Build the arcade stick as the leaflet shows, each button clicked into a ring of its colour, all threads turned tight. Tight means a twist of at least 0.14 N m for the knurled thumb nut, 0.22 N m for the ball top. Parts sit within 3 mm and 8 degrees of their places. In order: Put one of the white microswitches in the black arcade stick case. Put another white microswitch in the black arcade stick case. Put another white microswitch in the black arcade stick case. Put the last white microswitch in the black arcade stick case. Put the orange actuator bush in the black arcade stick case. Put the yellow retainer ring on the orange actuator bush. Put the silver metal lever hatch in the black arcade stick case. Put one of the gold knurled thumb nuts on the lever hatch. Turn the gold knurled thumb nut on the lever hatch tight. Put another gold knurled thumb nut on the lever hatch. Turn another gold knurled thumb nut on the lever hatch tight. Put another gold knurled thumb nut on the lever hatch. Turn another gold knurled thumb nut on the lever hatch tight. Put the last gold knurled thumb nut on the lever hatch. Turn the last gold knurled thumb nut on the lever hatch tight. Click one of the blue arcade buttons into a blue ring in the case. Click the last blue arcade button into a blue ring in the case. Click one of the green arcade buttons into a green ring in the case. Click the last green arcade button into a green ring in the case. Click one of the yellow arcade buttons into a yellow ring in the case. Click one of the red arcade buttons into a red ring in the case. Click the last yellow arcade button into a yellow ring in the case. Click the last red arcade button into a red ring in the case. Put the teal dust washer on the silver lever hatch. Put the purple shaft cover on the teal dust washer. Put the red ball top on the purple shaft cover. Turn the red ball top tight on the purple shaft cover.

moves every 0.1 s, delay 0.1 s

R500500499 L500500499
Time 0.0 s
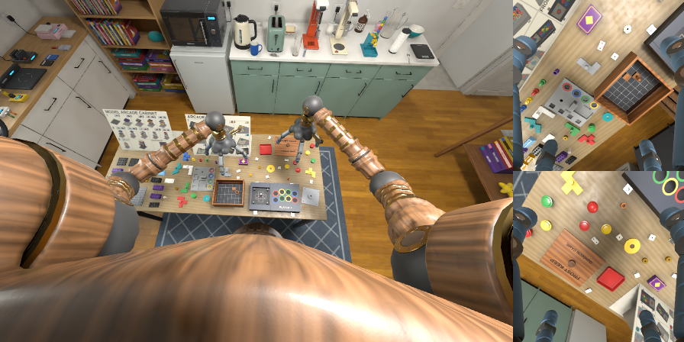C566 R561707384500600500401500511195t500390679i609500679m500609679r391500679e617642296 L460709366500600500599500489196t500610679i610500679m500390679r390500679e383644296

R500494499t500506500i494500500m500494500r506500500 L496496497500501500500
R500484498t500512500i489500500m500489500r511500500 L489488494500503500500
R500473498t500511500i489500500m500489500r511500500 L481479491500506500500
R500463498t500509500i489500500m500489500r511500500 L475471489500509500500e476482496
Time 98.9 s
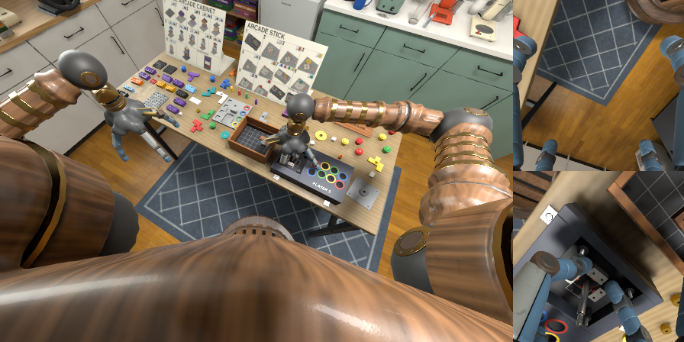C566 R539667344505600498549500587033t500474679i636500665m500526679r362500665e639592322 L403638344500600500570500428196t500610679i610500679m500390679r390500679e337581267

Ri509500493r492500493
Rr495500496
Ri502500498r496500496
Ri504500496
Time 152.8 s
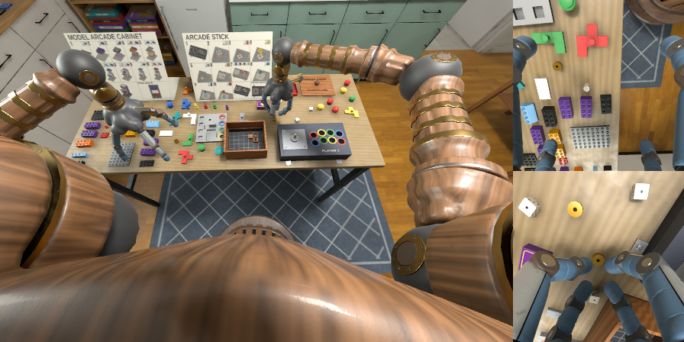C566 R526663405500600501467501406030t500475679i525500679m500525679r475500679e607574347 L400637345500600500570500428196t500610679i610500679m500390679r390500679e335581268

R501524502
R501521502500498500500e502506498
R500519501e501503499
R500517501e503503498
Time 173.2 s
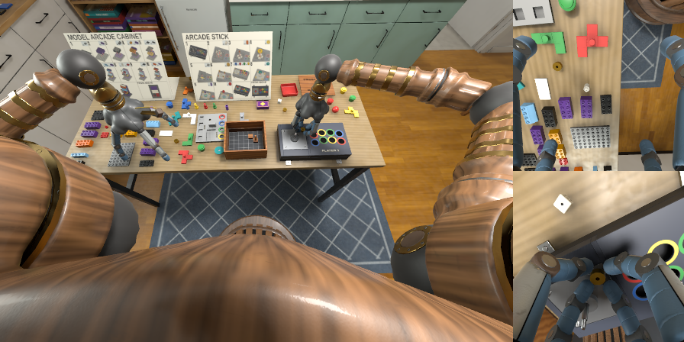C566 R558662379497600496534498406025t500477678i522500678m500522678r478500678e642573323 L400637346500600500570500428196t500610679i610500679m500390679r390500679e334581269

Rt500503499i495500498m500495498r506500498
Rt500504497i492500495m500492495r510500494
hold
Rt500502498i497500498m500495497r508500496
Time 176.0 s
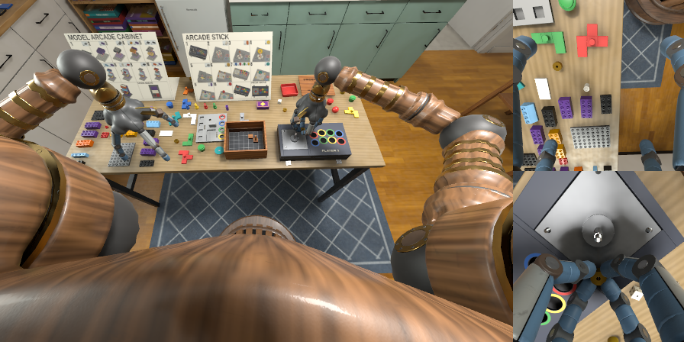C566 R558662378497600497516503599016t500481677i518499676m501517676r482499677e641595318 L400637346500600500570500428196t500610679i610500679m500390679r390500679e335581269

R501501502498548498500t501505498e500511495
R501501502498548498500t501505498
R501501502499549498500t501505497m498493496e499512494
R501501502499549498500
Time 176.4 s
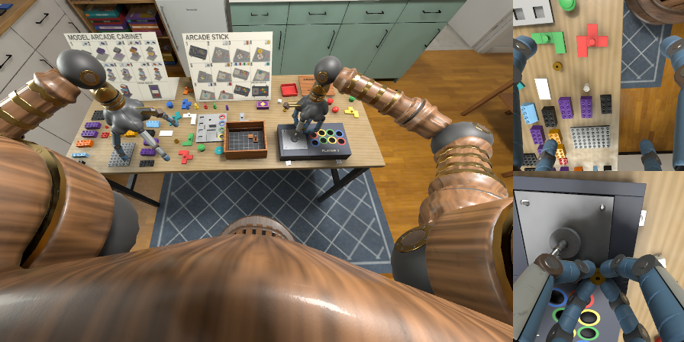C566 R558662378497600497577504563016t500481677i517499676m500517676r482499677e640601317 L400637346500600500570500428196t500610679i610500679m500390679r390500679e335581269

R501501502499549498500e498514494
R501501502499549498500
R501501502499548498500e497515494
R500501502499541499500
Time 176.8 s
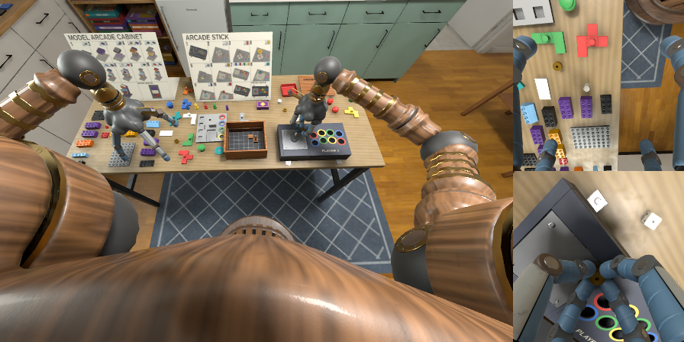C566 R558663379497600497600503495016t500481677i516499675m499517676r481498677e637608315 L400637346500600500570500428196t500610679i610500679m500390679r390500679e335581269

R500501502499522499500t501506498i491501495m500494497r510503495
Rt501505497i491500495
R500501502500501499500t501505497r511503494
Rt501505497m500493496
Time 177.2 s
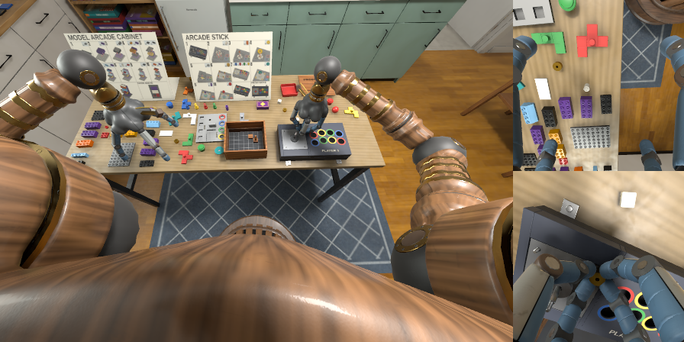C566 R558663379497600497594502467016t500482677i516500675m499517676r481499678e636610315 L400637346500600500570500428196t500610679i610500679m500390679r390500679e335581269

Rt501505498
R500502501t501505498
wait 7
R500501502500499500500t501504498i493499496m500494497r509502496
R501501502500498500500t500501499i497500498m500498499r503501498
R501501502500497500500t500499500i501500500m500501500r499500500
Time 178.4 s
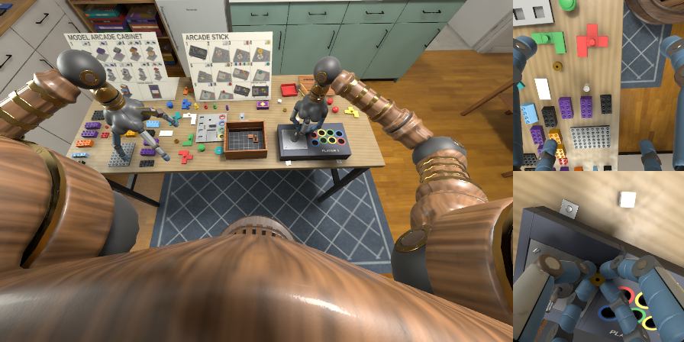C566 R558663379497600497594501467016t500482677i516499675m499518676r481499678e636610315 L400637346500600500570500428196t500610679i610500679m500390679r390500679e335581269

R501501502500497500500t500499500i501500500
R500501502500497500500t500499500i502500500m500502500r499501500
R500500501500497500500t500499500
R500495501500495500500i501500500r500501499
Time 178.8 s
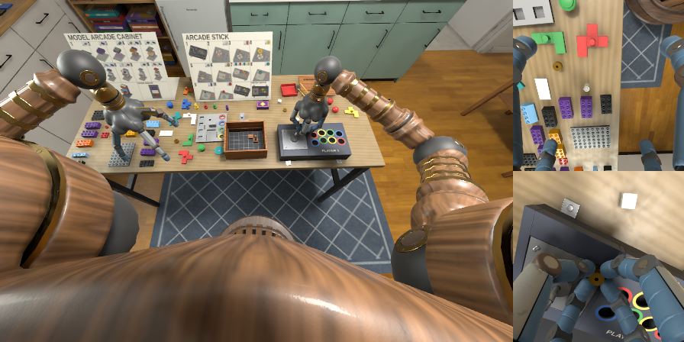C566 R558662379497600497596502471020t500479677i518499675m499519676r478499678e636610315 L400637346500600500570500428196t500610679i610500679m500390679r390500679e334581269

R500490501500489500500t500500499
R499492501501474501500t500500499r500500499e508484502
R499498501501459501500t500498501i503500502m501502501r498500501e509482502
R499501501501452501500t500497501i504500502m501504501r497500501
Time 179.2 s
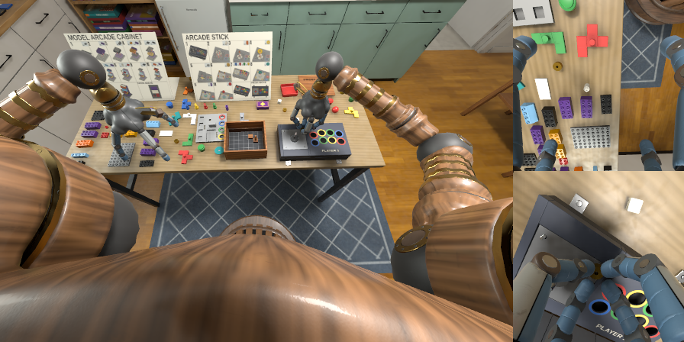C566 R558659379497600498600503500021t500479677i519499675m499520676r479499677e638604316 L400637346500600500570500428196t500610679i610500679m500390679r390500679e334581269

R499502501501450502500t500497502i505501503m501504502e508483501
R499501502501450502500i504501502m500504502r498501501
R500502501501452502500t500498501e508483500
R500502501501453502500i502500501r499501501
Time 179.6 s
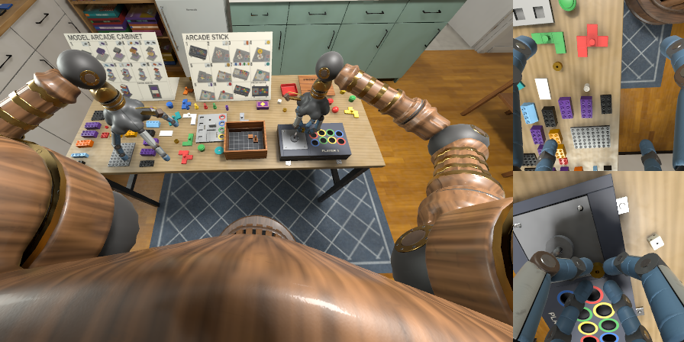C566 R558659379497600498573504568029t500476679i523500678m500524678r476500678e640598318 L400637346500600500570500428196t500610679i610500679m500390679r390500679e334581269

R500501501501453502500m500501500r499500500
R499501501501452501500e506485501
R499502502501452501500
R499502502501453501500e506485500
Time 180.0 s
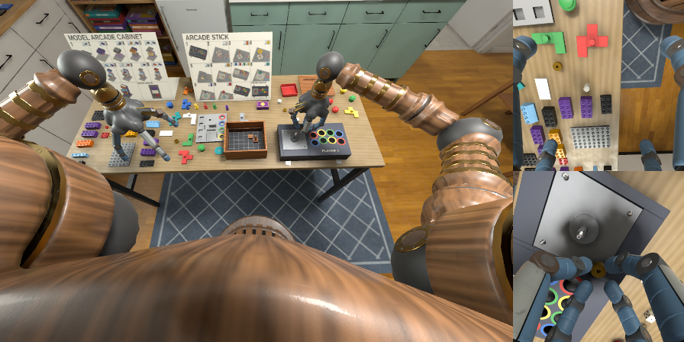C566 R558659379497600497510503599031t500475679i525500679m500525679r475500679e642592319 L400637346500600500570500428196t500610679i610500679m500390679r390500679e334581269

R499501501501453502500
R500501501501453502500e506486499
R500502501501453502500
R499501502502452501500e505486500
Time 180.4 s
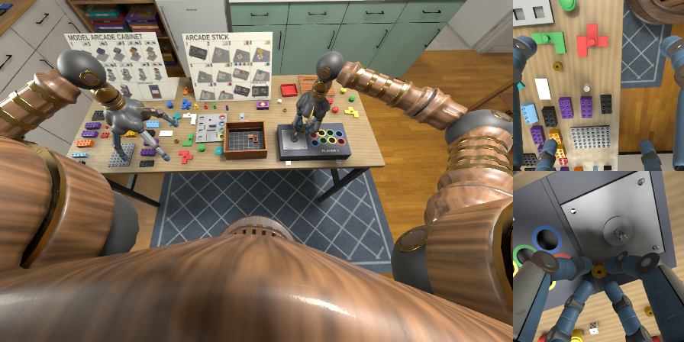C566 R558659379497600497450501586031t500475679i525500679m500525679r475500679e642588320 L400637346500600500570500428196t500610679i610500679m500390679r390500679e334581269

R499501501502452501500
R499501501501453501500e504487500
R500501501501453501500
R499501502501453502500e504488499
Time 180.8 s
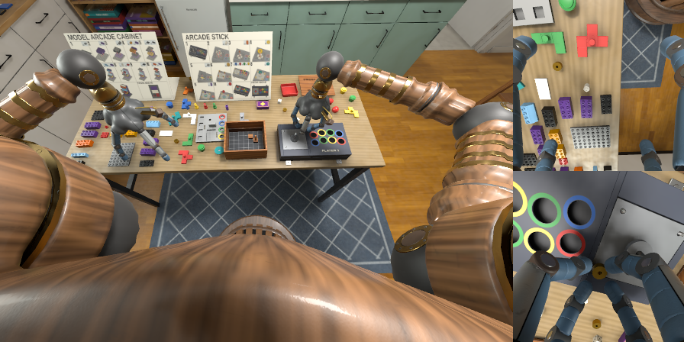C566 R558659379497600497403498523031t500475679i525500679m500525679r475500679e643582321 L400637346500600500570500428196t500610679i610500679m500390679r390500679e334581269

R499502501501453502500
R500502501501452501500
R499502501501452501500e503488500
R499501502502453502500
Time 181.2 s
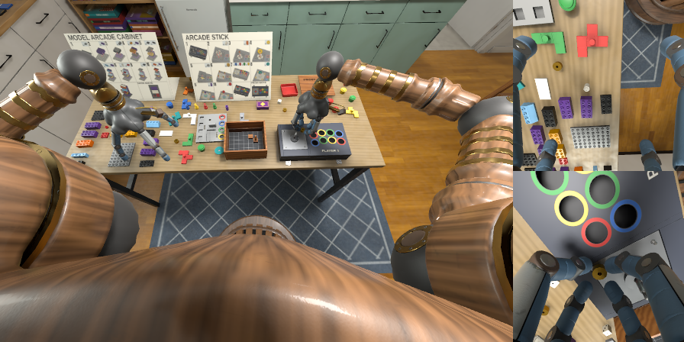C566 R558659379497600496412495453031t500475679i525500679m500525679r475500679e643579322 L400637346500600500570500428196t500610679i610500679m500390679r390500679e334581269

R499501501502453502500e503489499
R500501501501453501500
R500501501501452501500e503490499
R499504501501452502500
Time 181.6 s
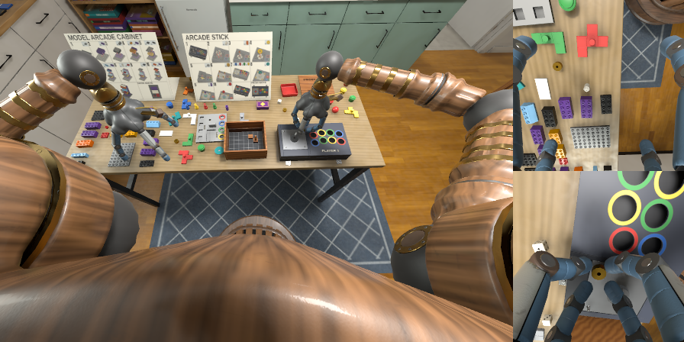C566 R558659379497600496465496406031t500475679i525500679m500525679r475500679e643576323 L400637346500600500570500428196t500610679i610500679m500390679r390500679e334581269

R499507501502453502500e503493498
R500508502502462501500t500502499i497500499m500498499r502500499e503494498
R500508502501481500500t500507497i490500495m500490496r509500496e503496498
R499508501t500504500i495500500m500496500r504500500
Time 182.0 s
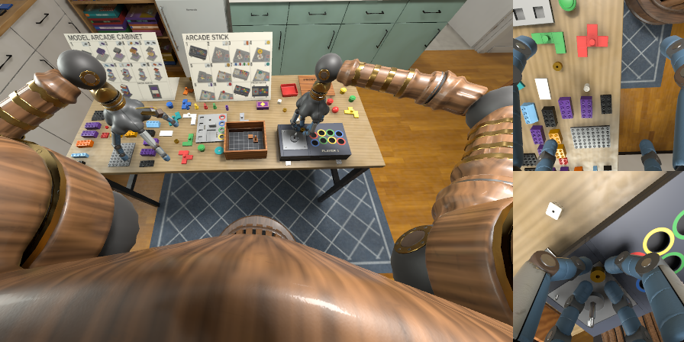C566 R558661379497600497525498403029t500476678i524500679m500524678r476500678e642575323 L400637346500600500570500428196t500610679i610500679m500390679r390500679e334581269

R499505501t500508501i492500501m500493501r508500501
R500503501500502500500t500499500i500499500m500499500r502500499
R500502501t500507494i488500491m500487491r514500491
Rt500515488i477500482m500475482r526500481
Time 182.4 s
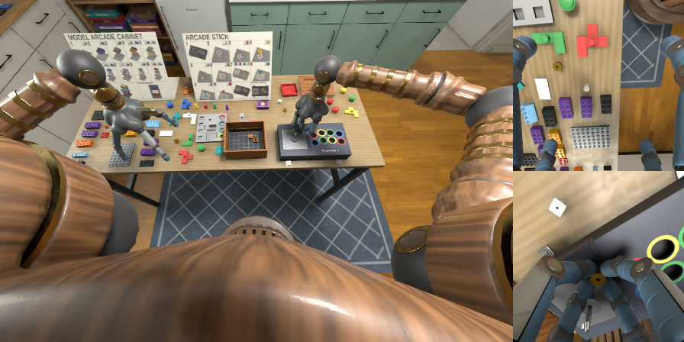C566 R558662379497600497525498403019t500481678i517500678m500519678r479500679e643575323 L400637346500600500570500428196t500610679i610500679m500390679r390500679e334581269

hold
Rt500516490i477501484m500475483r527500481
R500500502500503500500i476501483m500474482r528500481
R500500502499508500500
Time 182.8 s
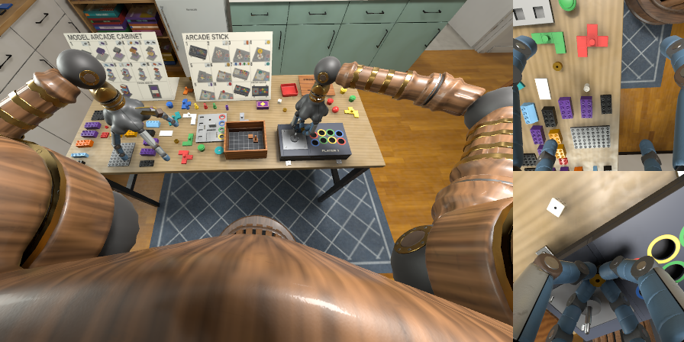C566 R558663378497600497525498403015t500483675i515500675m500517676r481500676e643576323 L400637346500600500570500428196t500610679i610500679m500390679r390500679e334581269

R500499502499519499500
R500499502499534499500i476500484e503499497
R500500502499545499500
R500500502499549498500
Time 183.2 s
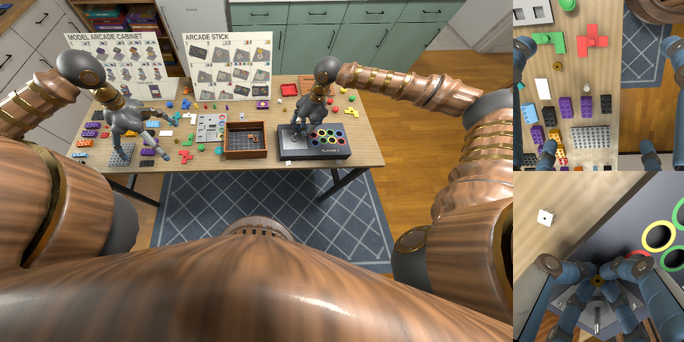C566 R558663378497600496488496401014t500483675i515500675m500517676r481500676e643578322 L400637346500600500570500428196t500610679i610500679m500390679r390500679e334581269

R500499503498549498500e503504496
R500499503498549498500
R500500503499549498500e503503496
R500500503499549498500
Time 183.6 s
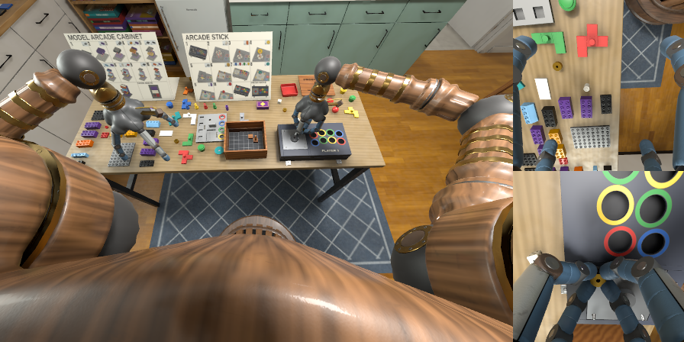C566 R558663378497600496431495428014t500484675i515500675m500518676r482500676e643581322 L400637346500600500570500428196t500610679i610500679m500390679r390500679e334581269

R500499503498550498500
R500499504498550499500e503507495
R501500504499549498500e503506495
R501499503499549498500i474500482m498473482r526500483e503506495
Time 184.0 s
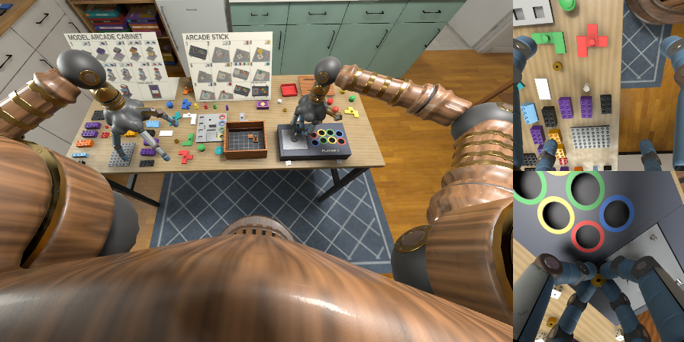C566 R558663378496600496400496503014t500484675i516500676m501517676r483500675e642586320 L400637346500600500570500428196t500610679i610500679m500390679r390500679e334581269

R501499503499549498500
R501500503498549498500
R501500504498545499500e502507495
R501500503499537499500
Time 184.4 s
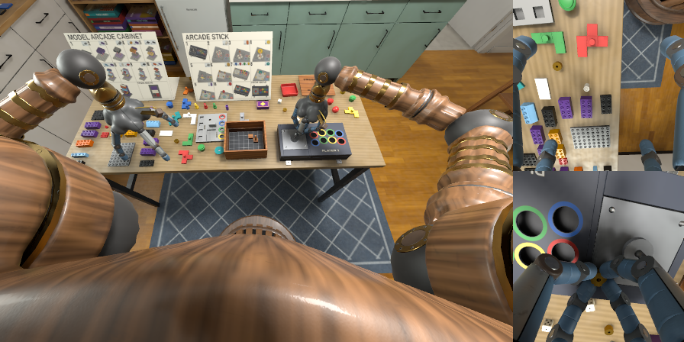C566 R558663378496600496427500568014t500483675i516499676m501517676r483500675e642591319 L400637346500600500570500428196t500610679i610500679m500390679r390500679e335581269

R501500503500530498500
R502499503499527498500
R502499503499527499500i473501480m497475482r524501483
R502500503499527499500e503504495
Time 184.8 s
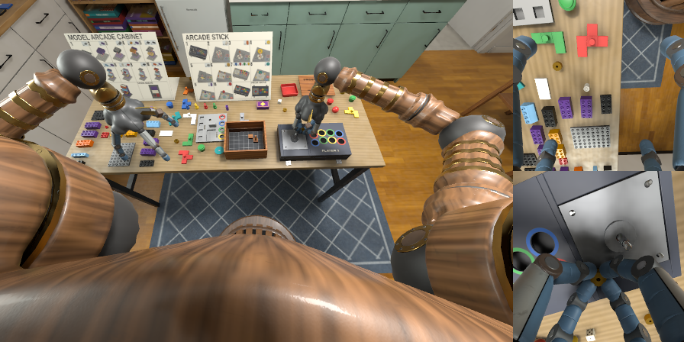C566 R558663378497600497464502593014t500483675i517499676m502517675r483500675e641595318 L400637346500600500570500428196t500610679i610500679m500390679r390500679e335581269

R502499503500527499500
R502499503500528499500
R502499503499528499500e502504496
R502499503499527499500i473502481m496476483r524500484
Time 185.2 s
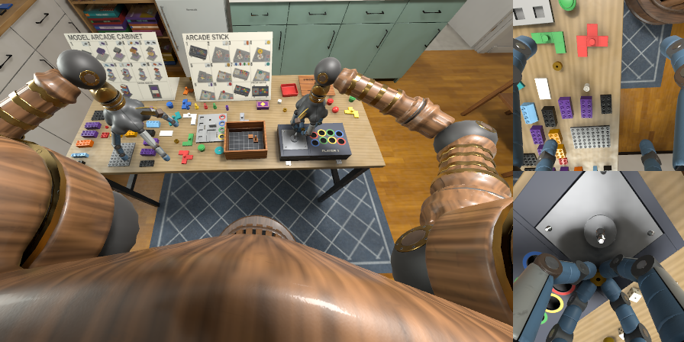C566 R558663378496600497503503600014t500482676i517498676m502516675r483500675e641598317 L400637346500600500570500428196t500610679i610500679m500390679r390500679e335581269

R501499503499527499500
R501499502499528499500e502504496
R502499502499528498500
R502499502500527498500t501517489i473504481m494476484r524498484
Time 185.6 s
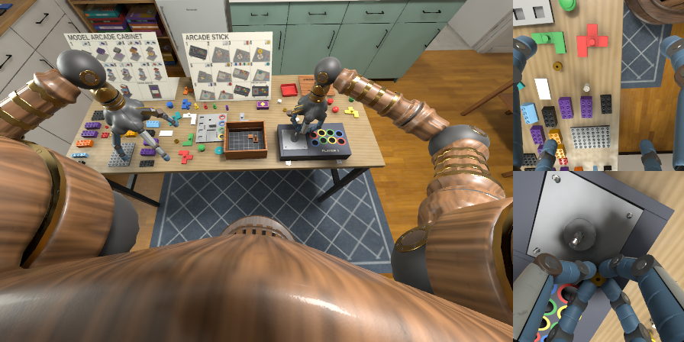C566 R558663378497600497542504591015t500482676i517497676m503516675r483501675e640601317 L400637346500600500570500428196t500610679i610500679m500390679r390500679e334581269

R501499503500527499500
R501499503499528499500t501517489i473508481m491476484r524495484
R502499502499528499500e500506496
R502499502499528499500t501517489i474511481m488477484r525492483
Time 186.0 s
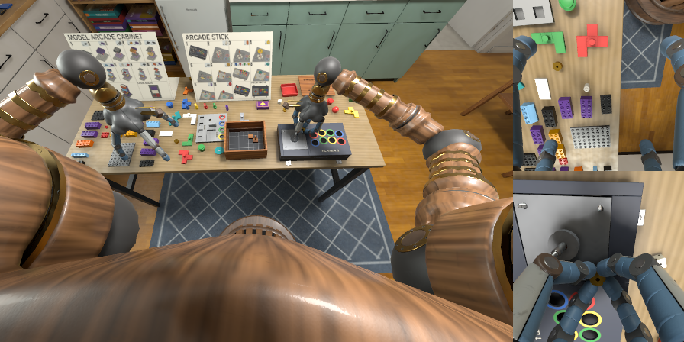C566 R557663378497600497570504571014t500482675i516494675m505515675r482503676e638604316 L400637346500600500570500428196t500610679i610500679m500390679r390500679e334581269

R502499502499528499500t501517489r526491483e501505496
R502499502500528498500t501517489i475513482m486477484r526490483e505494499
R501499501500528498500t501517489m486478485e507488500
R501499501499527499500t502517489i476509483m485478485r526490482
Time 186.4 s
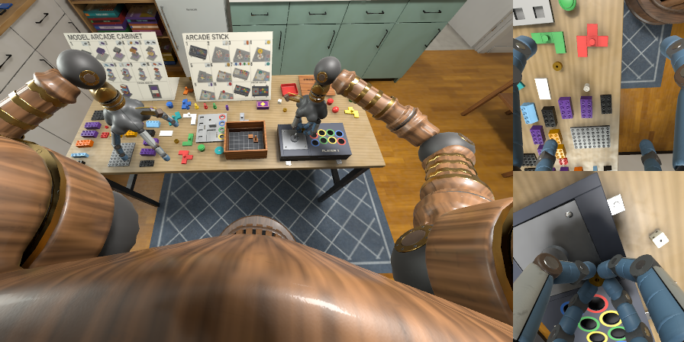C566 R558663379497600497595503533013t500482676i515498674m506515674r482502676e638604316 L400637346500600500570500428196t500610679i610500679m500390679r390500679e335581268

R501500501499524499500t502517489e503502496
R501500501499518499500t502518488m484478484r527490481
R501500501500512499500t502518488
R501500501500510500500t502518488m491478485r526490482
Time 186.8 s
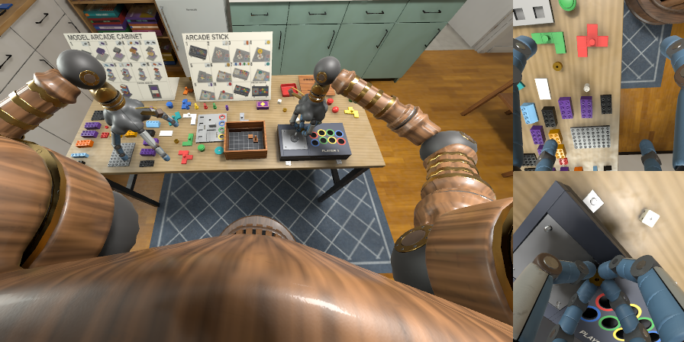C566 R558663379498600497600503503014t500482676i515498675m499515675r482501676e638606316 L400637346500600500570500428196t500610679i610500679m500390679r390500679e334581269

R501500501500510500500t502518488r526490482
R500500501499511500500t502519488
R500502501500499500500t502519488i476509483r526490482
Rt502519488m493478485
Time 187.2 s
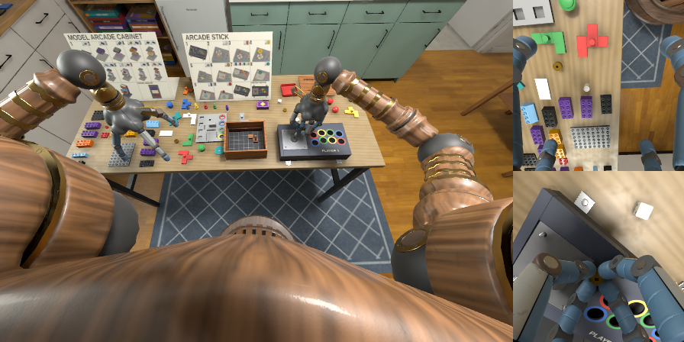C566 R558663379497600497600503492014t500481676i515498675m499515675r482500676e637608315 L400637346500600500570500428196t500610679i610500679m500390679r390500679e334581269

Rt502519488
Rt502519488
Rt502519488m495479486
R500501501500502500500t502519488i476508484
R500501501500507500500t502519488
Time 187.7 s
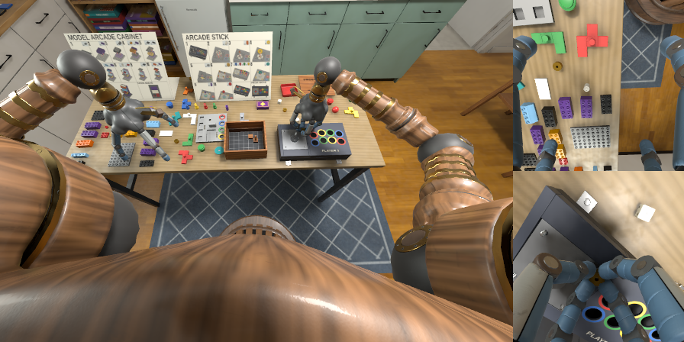C566 R558663379497600497600503498014t500482676i515499675m498515675r482498676e637607315 L400637346500600500570500428196t500610679i610500679m500390679r390500679e335581269

R500502501499512500500t502519488
R500502501499515499500t502519488e501502498
R500502501499514499500t502519488
R500502501500509499500t502519488
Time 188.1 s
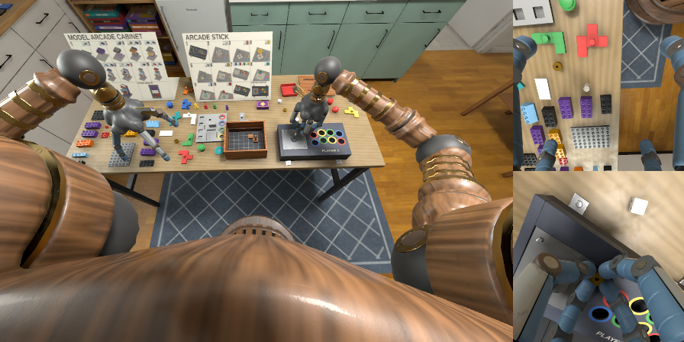C566 R558663379497600497598502480015t500482676i515498675m500516675r482499676e637609315 L400637346500600500570500428196t500610679i610500679m500390679r390500679e334581269

R500502502500504500500t502519488
Rt502519487
Rt502519487r526491482
Rt501515491i481506488m496484490r520493487
Rt500505497i493502496m498494497r507497496
Rt500499500i501500500m500501500r499500500
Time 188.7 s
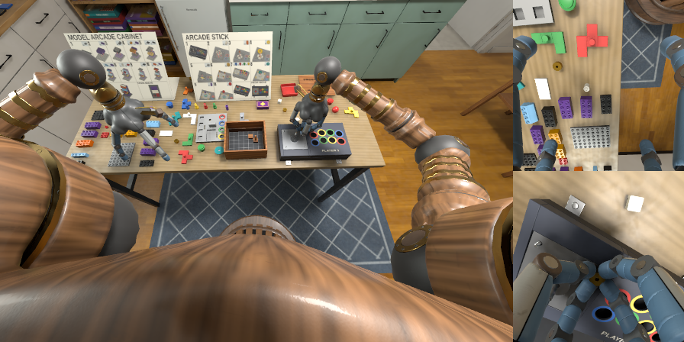C566 R558663379497600497597502478015t500481676i515498675m500516675r481499676e637609315 L400637346500600500570500428196t500610679i610500679m500390679r390500679e335581269

Rt500499500
R499502501
hold
hold
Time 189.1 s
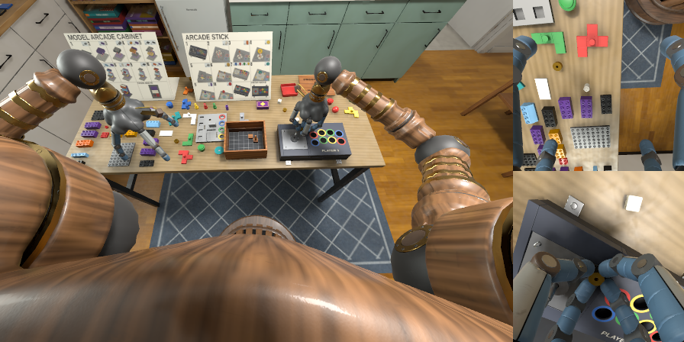C566 R558663379497600497597502477019t500479676i517497675m500517675r479500677e637609315 L400637346500600500570500428196t500610679i610500679m500390679r390500679e334581269

R498490505
R496481509500499500500t500502499i498501499m499498499r502499499
R494484514500489500500r503499499
R493495518500477500500t500499501i504501502m500503502r499500501e496481515
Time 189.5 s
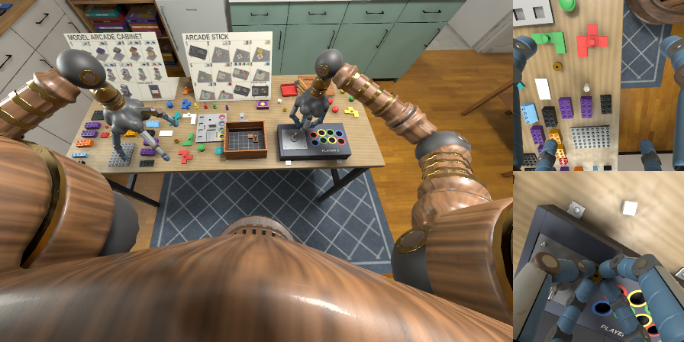C566 R557657382497600497599502483016t500481676i516498675m500516675r481499676e635606319 L400637346500600500570500428196t500610679i610500679m500390679r390500679e334581269

R490502526501467500500t500497502i506501503m500506503r496501502e493478518
R488505530501459500500t500496502i507502503m500507503e489479520
R487507533501456500500t500496502i505501502m500505502r496501502e485481521
R486507535502457500500e484483520
